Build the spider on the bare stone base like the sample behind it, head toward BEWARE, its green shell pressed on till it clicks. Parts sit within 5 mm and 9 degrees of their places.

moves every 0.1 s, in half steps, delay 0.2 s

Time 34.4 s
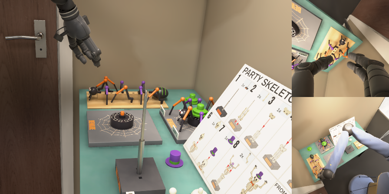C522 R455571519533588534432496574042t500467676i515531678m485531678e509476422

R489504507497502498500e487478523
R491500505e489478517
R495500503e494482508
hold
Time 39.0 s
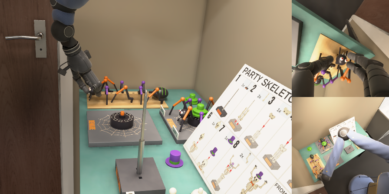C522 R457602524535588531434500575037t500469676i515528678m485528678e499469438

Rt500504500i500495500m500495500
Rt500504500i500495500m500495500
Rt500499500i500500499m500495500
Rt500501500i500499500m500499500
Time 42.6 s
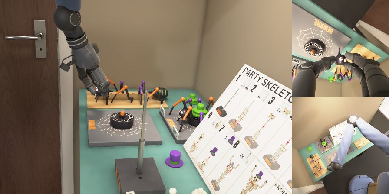C522 R469589486534590527437500577017t500479675i515519677m485518677e516457411

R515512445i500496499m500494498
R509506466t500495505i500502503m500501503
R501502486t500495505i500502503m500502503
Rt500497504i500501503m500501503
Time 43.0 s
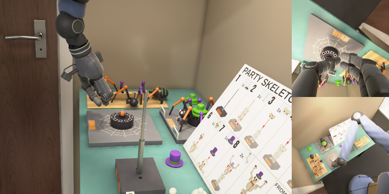C522 R474591472534590526438501578000t500489672i515509675m485509674e522459398

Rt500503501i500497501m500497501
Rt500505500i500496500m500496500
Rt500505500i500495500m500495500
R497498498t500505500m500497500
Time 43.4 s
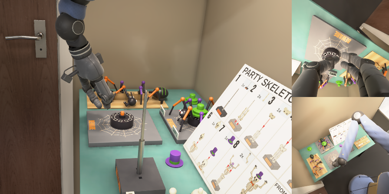C522 R474592471534591526438501578002t500486677i515511678m485510678e522459396

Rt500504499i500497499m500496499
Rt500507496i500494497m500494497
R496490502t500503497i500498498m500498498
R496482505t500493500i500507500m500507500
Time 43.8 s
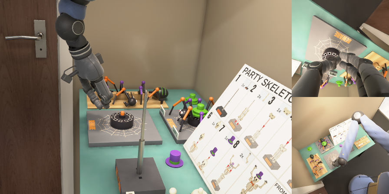C522 R474592471534591526438501578000t500491676i515506678m485506678e523459396

R505480516500496500500t500486501i500515501m500515501
R513482533498492499500t500486502i500515502m500515502
R516486535495484496500i500510501
R515488532492476497500m500505500
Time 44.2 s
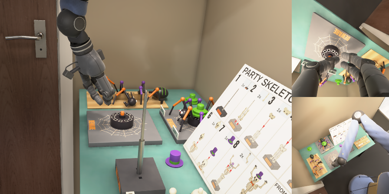C522 R475589474533591526436502577009t500483676i515514677m485514677e523458396

R512490527491470495500i500502500e503486490
R512492524492466494500
R510494520489464494500
R510494520489464494500
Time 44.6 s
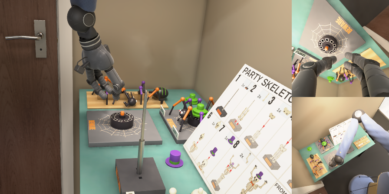C522 R479587481531591527422508563022t500477677i515521678m485521678e523455396

R510494520492464494500
R510494520492464494500e504490485
R510494520492464494500e503492490
R508494522492466494500e502492491
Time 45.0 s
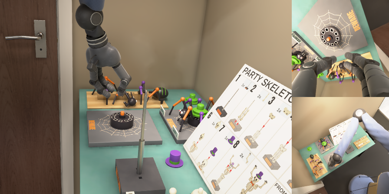C522 R482587485528592528409516538022t500477677i515522678m485522678e523453394

R508496519494466495500e503494490
R510494520492464494500
R511494521493464492500
R510494520495464493500
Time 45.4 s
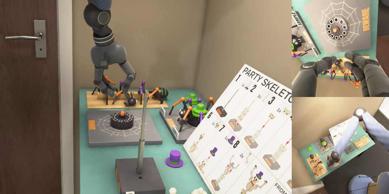C522 R484586490524593529403522511022t500477677i515522678m485522678e523450393

R510494520495464493500
R510494520495464493500e500488497
R508494522495464493500e498488503
R510494520493464492500
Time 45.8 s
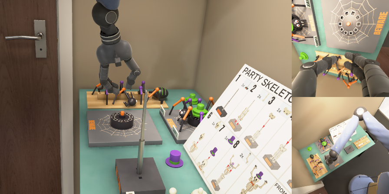C522 R487585495521593530405527482022t500477677i515522678m485522678e523449393

R510494520495464493500
R508492522495464493500
R510494520496464492500e505514491
R510494520496464492500e509528482
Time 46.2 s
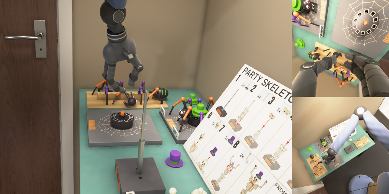C522 R490585500517593531416530456022t500477677i515522678m485522678e522446394

R511496519496464492500e505514491
R510494520498464493500
R508494522498464493500
R510494520498464493500
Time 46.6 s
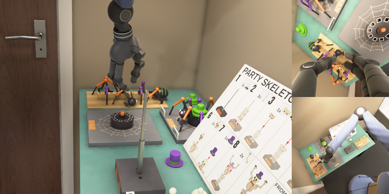C522 R492584504513594532434533433022t500477677i515522678m485522678e523448393

R510494520499464492500
R511494521499466492500e499506504
R510496520497466490500e503524500
R510496520499464492500
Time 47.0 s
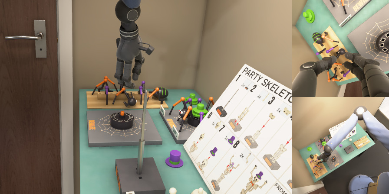C522 R495583509510594534457534417022t500477677i515522678m485522678e522446394

R510496520499464492500
R510496520499464492500
R507498521502464491500
R508498522502466491500e499508504
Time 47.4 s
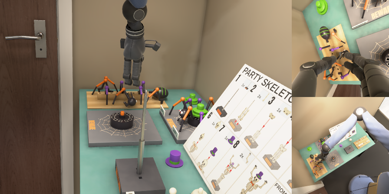C522 R498583514506594534483535408022t500477677i515522678m485522678e522448395

R510500523501468493500e501528506
R510502523501472493500e501528506
R510506523501478493500
R509510527501484496500
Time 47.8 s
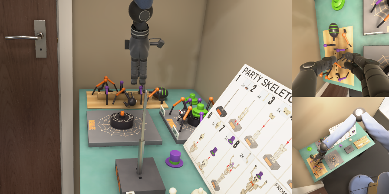C522 R500584519503594535510535407022t500477677i515522678m485522678e522449396

R504514524501492498500
R503516515
R501514508
R499510504
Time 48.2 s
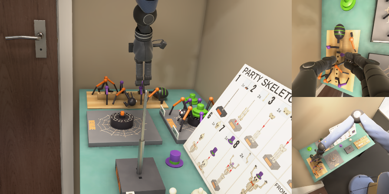C522 R502587524502593536520535408022t500477677i515522678m485522678e521452400

R496506502
R496502502
hold
R497498500
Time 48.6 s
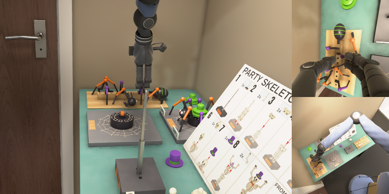C522 R503590526502593536520535408022t500477677i515522678m485522678e520454402

hold
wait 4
R497502500
R499506502498498499500
R499512504
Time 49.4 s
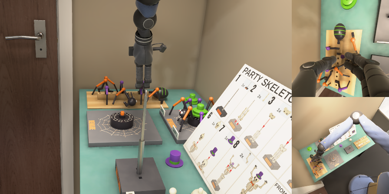C522 R503590526502593536520535408022t500477677i515522678m485522678e520454402

R498516506
R496516505
R496510505
R498506503
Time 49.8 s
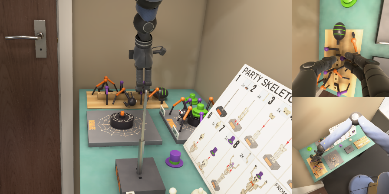C522 R503594527502594535521534408022t500477677i515522678m485522678e519456404

R499502502
hold
hold
Rt500505500i500496500m500496500
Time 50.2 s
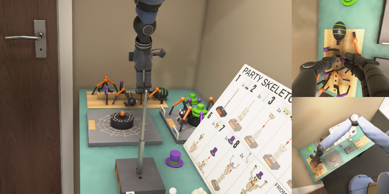C522 R503595528502593535521534408022t500477677i515522678m485522678e519458405

Ri500495500
Rt500505500i500495500m500496500
Rt500505500i500495500m500495500
Rt500505500i500495500
Rt500505500i500495500m500495500
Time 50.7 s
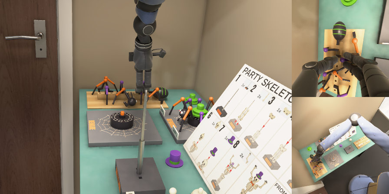C522 R503595528502593535521534408013t500482677i515517678m485518678e519458405

Rt500505500i500495500m500495500
Rt500505500i500495500m500495500
Rt500500499i500494500m500495500
Rt500499499m500494499
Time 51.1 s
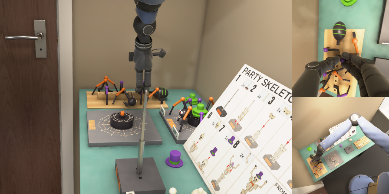C522 R503595528502593535521534408002t500488677i515512679m485513678e519458405

Rt500503499i500498499m500498499
hold
hold
hold
